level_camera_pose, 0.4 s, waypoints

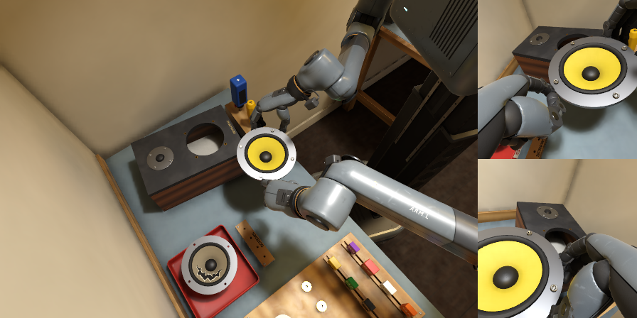R 26 691 462, -8 95 -31, -96 1 29, 42, tips 10 20 123, 27 83 125, 6 74 124, -15 72 121. L 62 690 276, 24 93 29, 94 -15 -29, 0, tips 35 -77 95, 30 -111 120, 6 -40 64, -13 -38 59. Base. Camera 928, -7 87 48, 100 9 0
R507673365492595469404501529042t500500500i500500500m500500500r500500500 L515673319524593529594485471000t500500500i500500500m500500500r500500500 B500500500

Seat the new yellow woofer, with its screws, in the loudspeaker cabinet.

R487671376491594468405501531027t507504500i499492500m500501500 L494670335525592530591487461000i501493497
